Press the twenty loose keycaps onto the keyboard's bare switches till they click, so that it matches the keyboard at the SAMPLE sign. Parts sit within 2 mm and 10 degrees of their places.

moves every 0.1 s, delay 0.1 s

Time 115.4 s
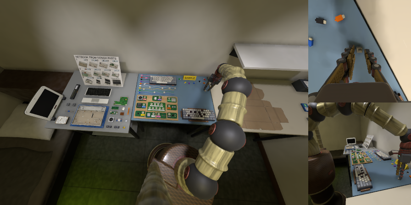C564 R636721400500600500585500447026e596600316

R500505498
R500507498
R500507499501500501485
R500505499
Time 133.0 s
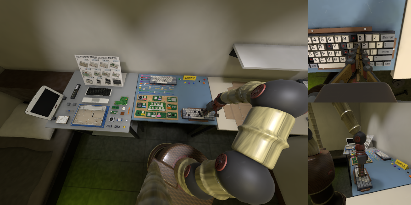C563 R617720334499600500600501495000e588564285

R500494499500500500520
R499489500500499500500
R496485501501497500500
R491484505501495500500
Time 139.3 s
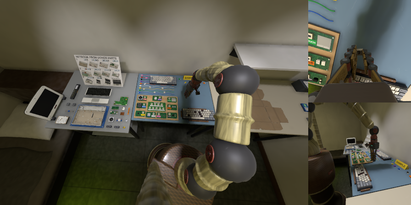C563 R584711370499600501597501526014e568566298

R544499458499511500500
R542499459499511500500
R540499462499511499500
R536501466499510499500
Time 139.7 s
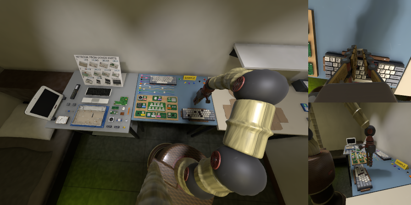C563 R602711353499600500600501510014e577562289

R530503471500509499500
R523507477500508499500
R516509484500507499500
R509510490499505500500
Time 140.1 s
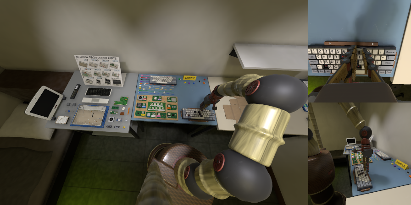C563 R612715343499600500600501496014e583562286

R505507495499503500500
R502503498
hold
hold
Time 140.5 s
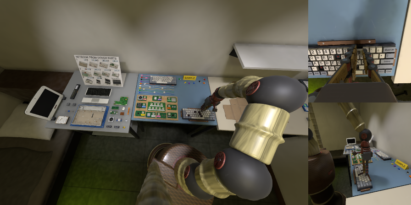C563 R613717342499600499600501495014e584563287

hold
R500500499
R501502500501501500500
R501504500
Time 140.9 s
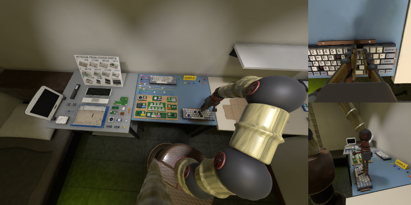C563 R613717343499600500600500494014e584564287

R500504499
R500503499
R500500499500500500510
R500499499500500500505
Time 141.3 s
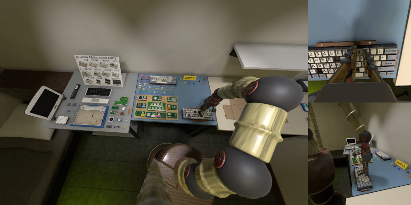C563 R613719343499600500600501494014e585565288

hold
hold
R501498499500500500491
R501497498
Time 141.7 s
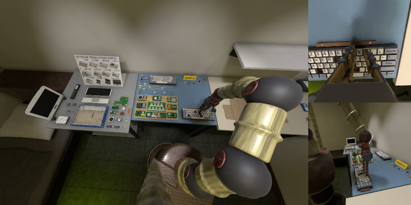C563 R613719343500600500600500494024e585565288

R500496498
R500496498
hold
hold
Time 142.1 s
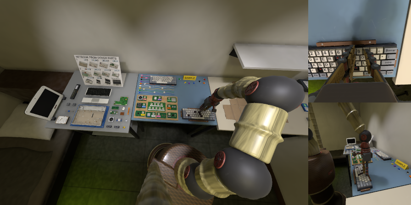C563 R613718343500600500600500494022e584564287

R500499499500500500478
hold
R500498499
hold
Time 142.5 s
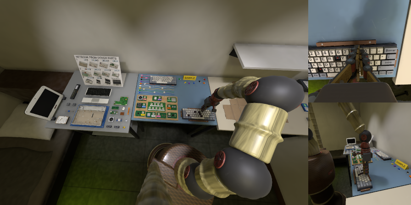C563 R613718343500600500600500494000e584564287

R500501499
R500505499
R500508499
R501508499
